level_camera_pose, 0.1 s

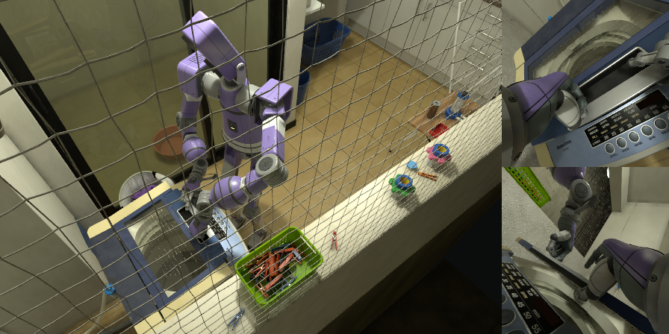R -305 1353 830, -18 53 -83, -11 -85 -52, 33, tips 15 13 124, 15 79 125, 6 43 74, -10 40 66. L -228 1365 725, 29 93 21, 75 -36 56, 0, tips 19 -54 97, 19 -54 110, 6 -44 68, -10 -42 61. Base. Camera 2300, -2 79 62, 100 2 0
R424838458482553417489415448033t500500500i500500500m500500500r500500500 L443841431529593521575464556000t500500500i500500500m500500500r500500500 B500500500

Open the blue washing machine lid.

R424838457482553417489415448032t499501500i501500500m500500501 L444841432529593521575464555016t496531510i498481497m500500506r500501505
